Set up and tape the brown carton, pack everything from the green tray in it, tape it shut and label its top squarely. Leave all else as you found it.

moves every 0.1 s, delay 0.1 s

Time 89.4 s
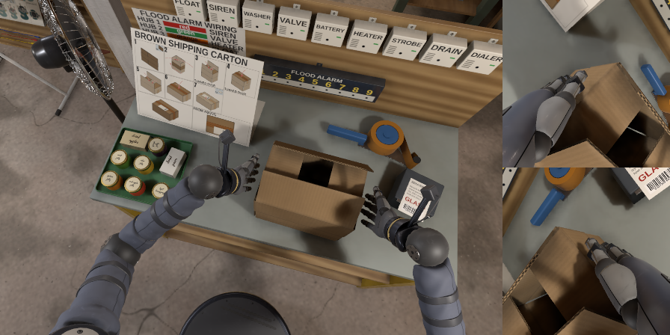C568 R558692311420537547554578531029t555604574i527643597m505653602r482645597l460624584e598687208 L513692325593537493527422444029t555396574i527357597m505346602r482355597l460377585e417698280

R489497502501499503500 L510497495499502497500
R486493500502497506500 L511493493498504494500
R488493499502496506500 L508493493499504494500i500500499r500501501
R491494500501497504500i500498503m500498503 L507494494i500501501r500501502
R489494502l500499502 L503494496499501497500i500503504m500505506r500504506l500501501
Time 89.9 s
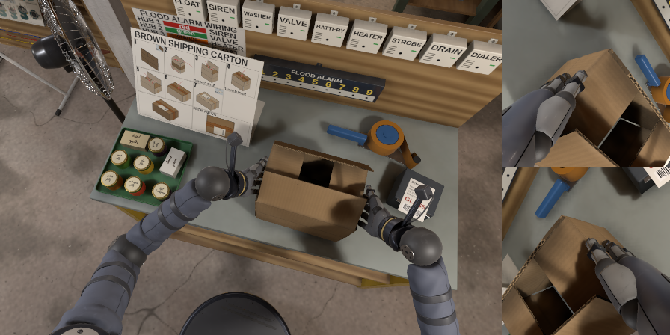C568 R554690311417533546550580533034t555604574i527647592m504658596r482649593l460625583e596688209 L517690323594533490522420444033t555396574i527353592m504342597r482352593l460376583e420699280

R484494504501497503500i500496505m500496506 L498493498i500505506m500506507
R477495507501495503500i500495506m500495507r500495506 L488494500499499496500i501505506m500507508
R468496510501494503500m500494508 L480496501500498496500i501505506r500504505l500503503
R460497513501493504500i500494507m500493508r500494507 L472497501500497496500i501505506r500504505l500503503
R456498515501492504500i500493508m500493508 L468498502499497496500r500505506l500503503
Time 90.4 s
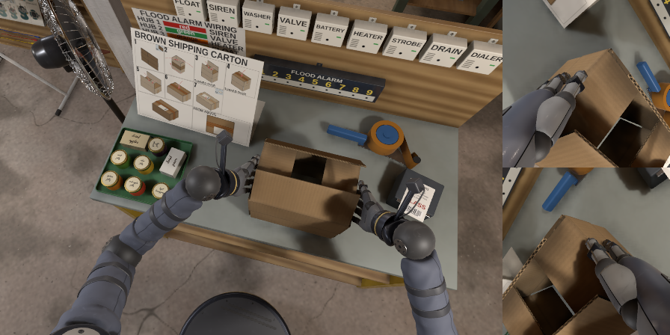C568 R547688314416534543550580534034t555604574i527647592m504658597r482648593l460625583e594688215 L511688324594534494525420445033t555396574i527354593m504343597r482352594l460376583e415699279

R455499515501492504500i500492508m500493508r500494507l500498501 L468499502499496496500i501506507m500506508e470499486
R456500514501492504500i500492508m500491510r500494507 L469500502499496496500m500507508l500503503
R460501511501492504500m500491510r500494507l501498502 L475501502499498496500i501507508m500508509r501506507
R467503508501494505500i500493508m499490510r500494508l501498501 L483503501499499495500m500509510
R476504505501495505500i500493508m499490510r500493508l501497502 L492505499500500495500i501507508r501507507
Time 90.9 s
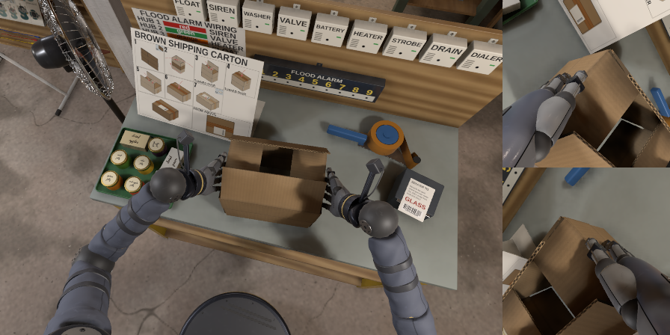C568 R529688321413535534547579539032t555604574i527645594m505656599r482647595l460623584e585689228 L491688327594535504531420448032t555396574i527354594m504344598r482353595l460377585e400697273

R483506502i500492509m499490510r500493508l501497502 L500506497i501508509m500509510r501507507
R491505501501498503500r500494506l500499502 L503505499500501497500m500510511r501508508
R497505502500500501500i500492509m500492509r500494507l500500501 L501505501500499499500
R502504502500500500500i500492509m500492509r500494506l500500502 L497503501500499500500i500507507m500509510r500508508l500501502
R505502500500500500500m500493508l500501500 L494501501500500500500m500507507r500505505l500499500
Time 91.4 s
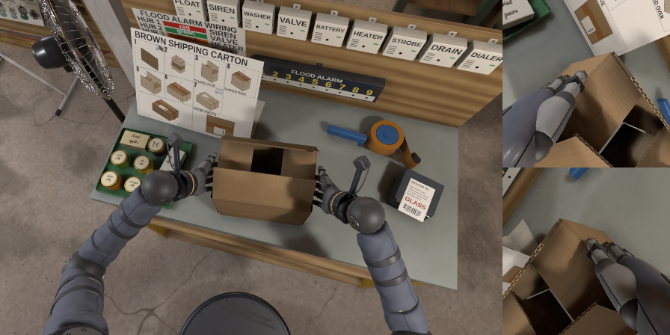C568 R525691323413537533548579539028t555604574i526642598m504652603r482643599l461621586e583690230 L486692329593536508535422449028t555396574i527358599m505348604r483357599l460379587e396697270

R509496499i501496504r500498502l500502499 L490495502i500503503m500506506r500502503l500498498
R514489498i501499501m500496504r500503497 L486489502i500499499m500505504r500499499
R513489498i500505495m500504496r500505495 L488490501i500495495m500496496r500495495
Ri500507493m500507493r500504495l499501498 Li500494494m500493493r500495494
Rm500507492r500503497 L499499500m500492492r500495495
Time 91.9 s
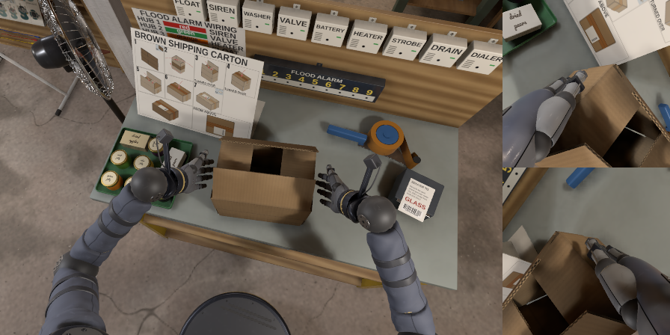C568 R531689322413537534548578539023t555604574i527638603m504646610r482642601l460623585e586688229 L480689330593537509536422449023t555396574i527361602m505355611r483360602l460377585e392695270

Ri500503497m500504495 Lm500495495r500498498
R501500500l500501499
R509498495504497499500 L499486502505506505500
R521495489508494498500i500500499r500500499l500502498 L498467505513514513500m500499499
R529493485510492497500r500501499l500502498 L498454508519519517500m500501500
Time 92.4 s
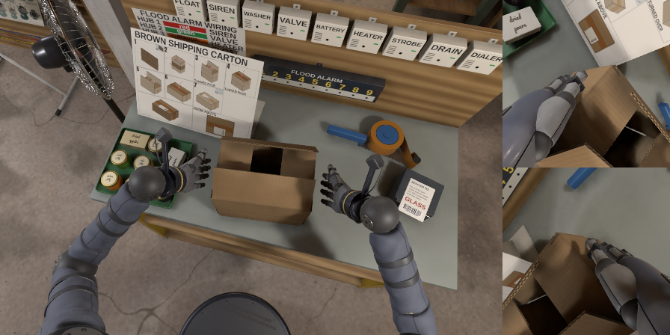C568 R532688322413537533548577541029t555604574i527644597m504653602r482645598l460623586e587688227 L479687330592539506536424446029t556396574i527357597m505346602r483355598l460377585e392694272

R532492484511491496500r501500500 L499451509521521519500m500501500
R533492483512491496500 L499449511523521520500
R533491483512491495500r500499500 L499447513524520520500
R533491482512490494500i500500501r499500500l500499500e519490470 L500446516525519521500
R535492480513490493500l500499501 L502445518527519523500
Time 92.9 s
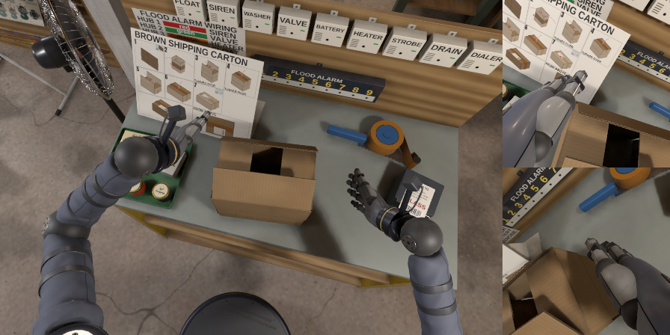C568 R549684313411537526545563564029t555604574i527644596m504653602r483645598l460624584e597686212 L478661335572569497528466410029t556396574i527357597m505347602r483355598l460377585e394673292

R536493479513491490500l500499501 L507445520528518524500
R536493478512492488500r500499500 L512447522529517525500
R536493477511492486500i500500499 L518452523528517527500
R536493476510493483500 L525459524527517529500
R536494476509494479500i500500499 L535469523526518530500
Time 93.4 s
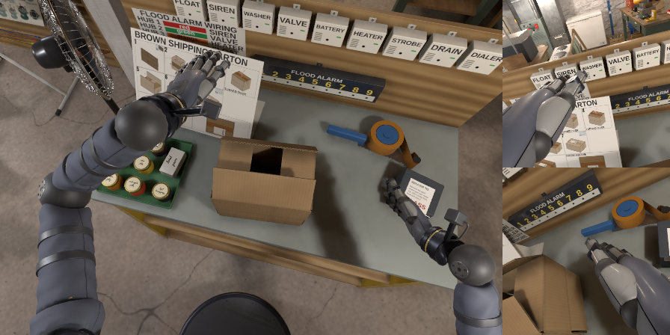C568 R569680301416550521543536583029t555604574i527643597m504653602r482644598l460623585e606679195 L481633348535591521496523403029t556396574i527357597m505347602r483355598l460377585e404649306

R536494477507496476500 L544481521523519532500
R537493480504498474500 L552495516520521532500
R537491483501500473500 L558508509517523532500
R537489486499503475500 L560519501514524530500e536489502
R537488489498505477500 L560527492511525527500e535494501
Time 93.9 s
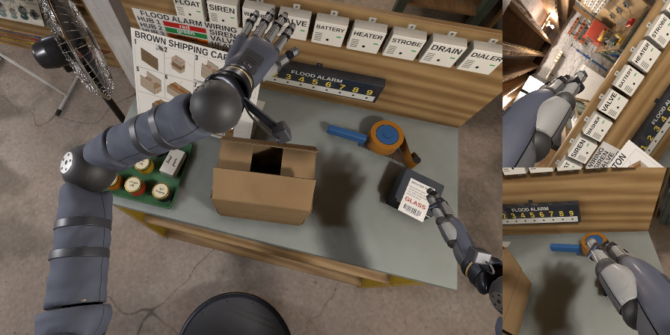C568 R590678289445580523547507588029t555604574i527643596m504653602r482644597l460623585e612665180 L504625358494585552441540429029t556396574i527357597m505347602r483355598l460377585e424635311

R538486492496506479500e504485495 L557532482509526523500e529501500
R538484495495508482500e505487504 L553534474509527519500
R537484497494509485500 L548534467508527515500
R536483498494509488500 L543532462508526512500
R534483499494508490500 L537529458508524510500
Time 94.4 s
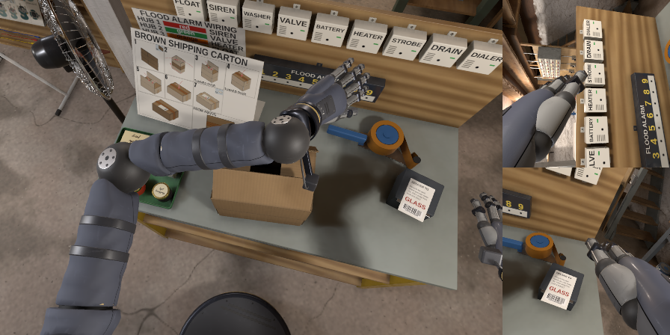C568 R613670285481596521558494581029t555604574i527643596m504653602r482644597l460623585e615655180 L534640349491569572405516473029t556396574i527357597m505347602r483355598l460377585e439635311

R534484499493508492500 L532527455508522507500e512510498
R533484499492508493500 L528523454509521505500e510509498
R531485499492507494500 L524520454509519503500e509509498
R529486500492506495500 L521518455509517502500e508510498
R528486500492506496500 L519516456510516501500e511509497
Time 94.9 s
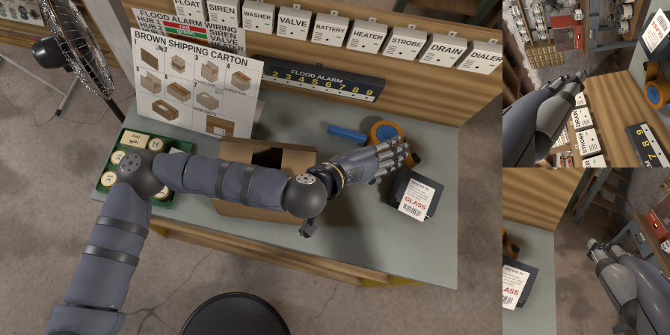C568 R632662284497600509568495573029t555604574i527643596m504653602r482644597l460623585e616654191 L552653325514555582401503515029t556396574i527357597m505347602r483355598l460377585e446640310

R519490499495505497500 L513511469507511500500
R507496499 L505504487
hold
hold
hold
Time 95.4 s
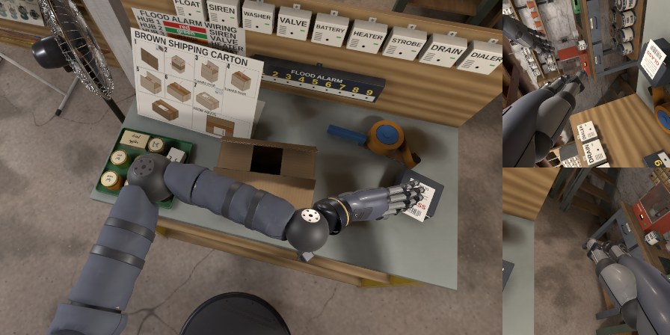C568 R641658283501600501573498568029t555604574i527643596m504653602r482644597l460623585e616652197 L558657312527547584405500531029t556396574i527357597m505347602r483355598l460377585e449643309

hold
hold
L500500501
hold
hold
hold
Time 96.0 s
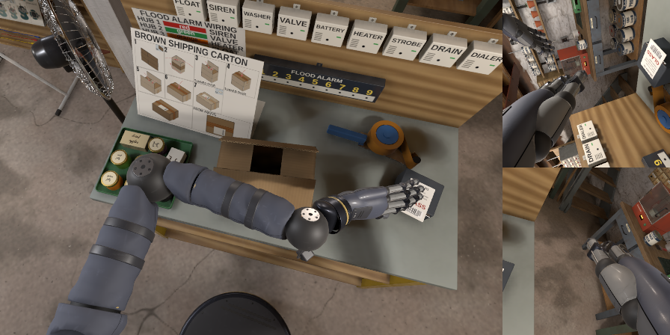C568 R640658283501600502573498568029t555604574i527643596m504653602r482644597l460623585e616652197 L558657312527547584405500531029t556396574i527357597m505347602r483355598l460377585e449643309

Rt506496502i499497504m500500501
Rt521476515i497488513m500492508r501497504l500499501
Rt519446534i496480519m500479517r502490510l502496505
Rt492420545i496472521m500465519r504476519l507490511
Rt447409536i497473516m500466514r504473518l509488512
Rt443435517m500477507r503480511l509486512
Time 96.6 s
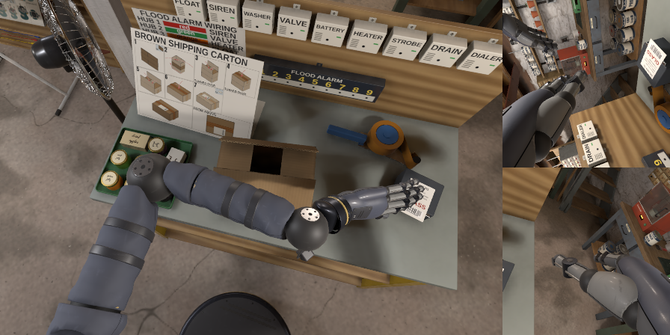C568 R640658283501600502573498568058t575555606i523624615m504632618r484634608l463619590e616652197 L558657312527547584405500531029t556396574i527357597m505347602r483355598l460377585e449643309

Rt464466503m500487503r502484506l505491507
Rt488485497m500494501l503495504
Rt493493498
Rr500498501l501499501 B500500504
B500500516
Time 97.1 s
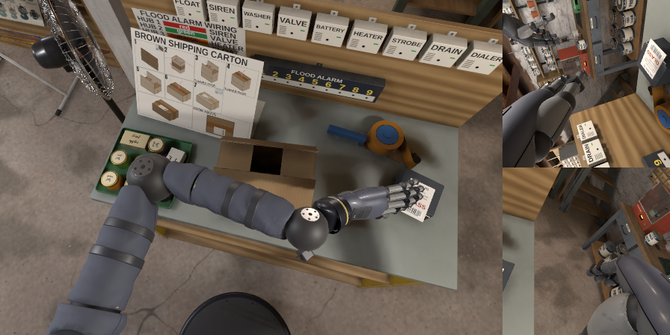C568 R640658283501600502573498568096t520489624i522606624m504607625r487607621l472605602e616652197 L558657312527547584405500531029t556396574i527357597m505347602r483355598l460377585e449643309

B500500531
R498500503 L498500502 B500500546
R497499503 B500500557
R497499502499499500500 L497500502 B500500565
R498499501 B500500570
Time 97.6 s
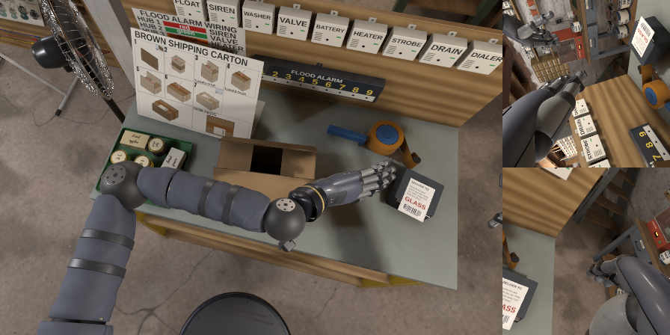C568 R627658304501600502563498577096t515487623i521606624m504606625r487607621l472604602e614652216 L542657322516547587402500518029t556396574i527357597m505347602r483355598l460377585e434643304

R499500500500500500500 L499499499 B500500571
B500500568
B500500561
R500499499 B500500552
L501500499 B500500540
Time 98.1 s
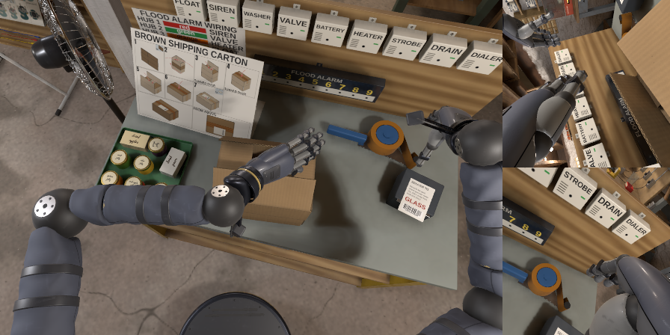C568 R593658339501600501541499591096t515487623i521606624m504606625r487607621l472604602e604652250 L506657335493547588400500492029t556396574i527357597m505347602r483355598l460377585e406643289

R502500499 L502500499 B500500525
R503500498 B500500510
L503500499
hold
hold
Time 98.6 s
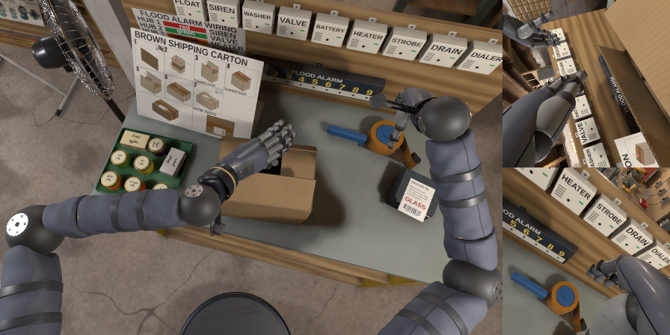C568 R581658348501600501533498594096t515487623i521606624m504606625r487607621l472604602e599652261 L494657336486547587401500484029t556396574i527357597m505347602r483355598l460377585e399643283

hold
hold
R497518506504495507500t500508501i500487501m500492500r500491500l500494503
R495537513508491515500t500512501i500484501m500488500r500488500l501491505
R495546517512489518500t500513501i500486501m500488500r500488500l501490505
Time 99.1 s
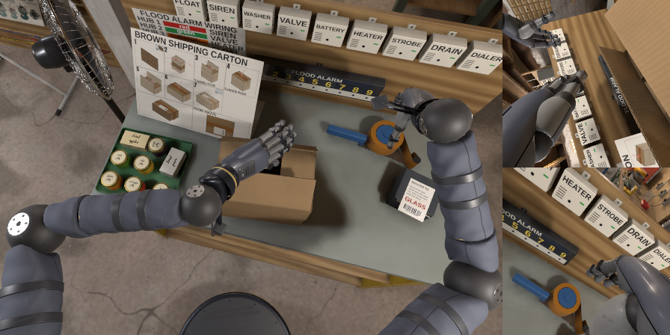C568 R580661349497600504530498595096t515489623i521603625m504605625r487605622l472602603e600654258 L494657336486547587401500484029t556396574i527357597m505347602r483355598l460377585e399643283

R495545519515489518500t500513500i500488500m500488500r500488500l500489503
R494544522519489517500t500513500i500487500m500488500r500488500l500489502
R494542524523491516500t500513500m500488500r500488500l500489501
R497538527528496511500t500505500m500494500r500495500l500499499 L499500500
R500533529531501506500t500504500m500495500r500495500l500498499
